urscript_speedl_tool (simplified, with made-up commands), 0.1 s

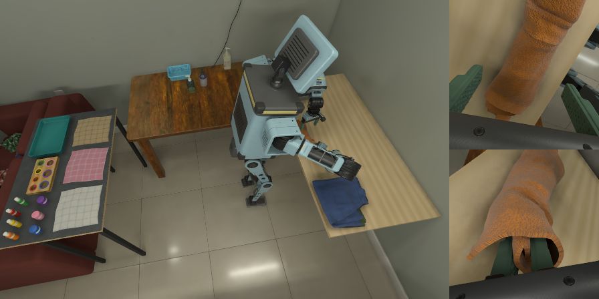R 556 1363 922, -12 54 83, 45 -71 53, 13. L 531 1287 1029, 2 100 -8, -93 -1 -36, 97. Base. Camera 2207, -3 83 55, 100 4 0

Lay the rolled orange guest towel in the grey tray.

right: speedl(in_tool([0.000, 0.000, 0.000, 0.00, 0.00, 0.00]), a=5)
right: rq_move(237)
left: speedl(in_tool([0.019, 0.001, 0.059, 0.01, -0.15, 0.50]), a=5)
left: rq_move(30)
set_base([0.000, 0.000, 0.00])
